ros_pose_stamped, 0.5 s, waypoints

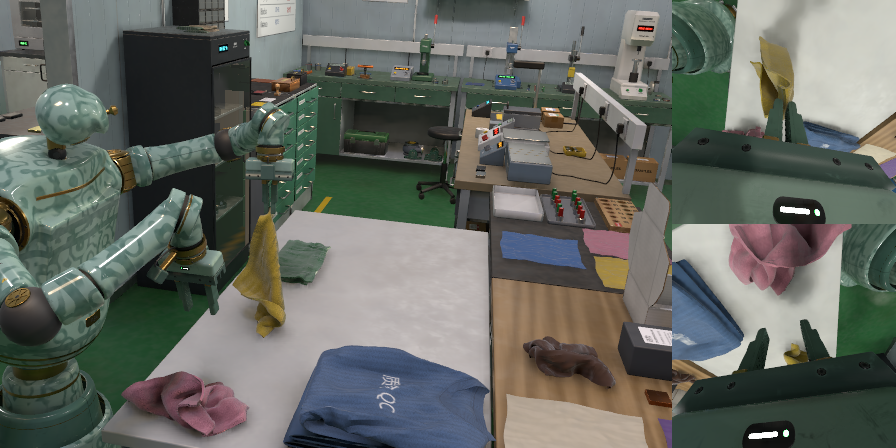R 504 -170 1010, 6 24 -97, -100 7 -5, 45. L 518 219 1086, 4 -11 -99, 99 16 3, 6. Base. Camera 974 -1239 1599, -18 92 -34, 98 21 5
right_pose: {position: {x: 0.5039, y: -0.1703, z: 1.0096}, orientation: {x: -0.678, y: 0.724, z: 0.067, w: 0.106}}
right_gripper: {position: 0.0447}
left_pose: {position: {x: 0.5182, y: 0.2185, z: 1.0861}, orientation: {x: 0.649, y: 0.759, z: -0.027, w: 0.052}}
left_gripper: {position: 0.0058}
base: {forward: 0.0000, left: 0.0000, turn_left: 0.000}

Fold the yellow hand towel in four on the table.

right_pose: {position: {x: 0.4959, y: -0.1212, z: 1.0068}, orientation: {x: -0.633, y: 0.733, z: 0.134, w: 0.210}}
left_pose: {position: {x: 0.5297, y: 0.2314, z: 1.1221}, orientation: {x: 0.584, y: 0.803, z: -0.048, w: 0.105}}
left_gripper: {position: 0.0008}
base: {forward: 0.0000, left: 0.0001, turn_left: 0.000}
